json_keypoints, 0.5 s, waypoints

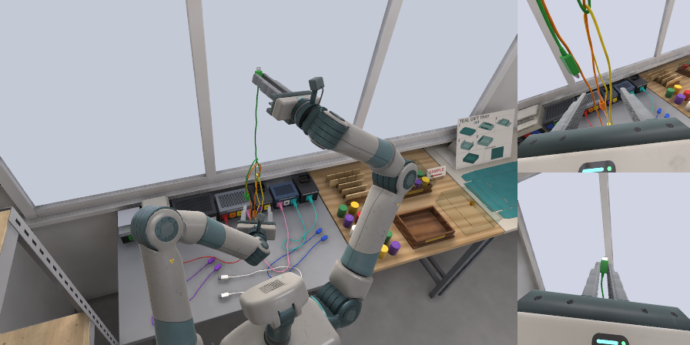R 515 -184 899, 99 12 1, 12 -97 -23, 17. L 501 -183 359, 80 -46 -38, -50 -87 0, 80. Base. Camera -183 212 1348, 61 -35 -71, -47 -88 3
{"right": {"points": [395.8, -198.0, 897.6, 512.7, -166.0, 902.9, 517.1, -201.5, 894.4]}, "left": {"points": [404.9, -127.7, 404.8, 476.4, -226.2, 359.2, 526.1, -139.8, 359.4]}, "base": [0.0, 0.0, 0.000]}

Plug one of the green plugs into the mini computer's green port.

{"right": {"points": [395.6, -199.0, 897.6, 513.6, -175.0, 901.1, 515.9, -194.3, 896.5]}, "left": {"points": [445.8, -150.6, 385.6, 517.1, -249.3, 340.1, 566.9, -163.0, 340.1]}, "base": [-0.1, 0.0, 0.000]}
